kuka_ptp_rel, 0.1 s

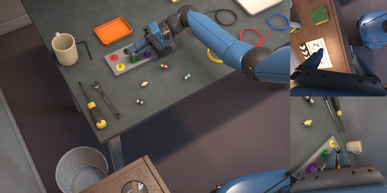R joints 97 32 48 62 -74 4, 198 -808 75, 82 -30 -49, 42 -27 87, 13. L joints -37 16 107 3 -110 93, 451 -77 150, 14 -17 -97, -80 56 -22, 94. Torso joints 760. Camera 624 -273 989, -32 -35 -88, -76 65 2

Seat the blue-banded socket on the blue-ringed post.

R: PTP_REL {A1 0.45, A2 -0.03, A3 -0.16, A4 0.59, A5 0.31, A6 3.34}
R: GRIP(0.1)
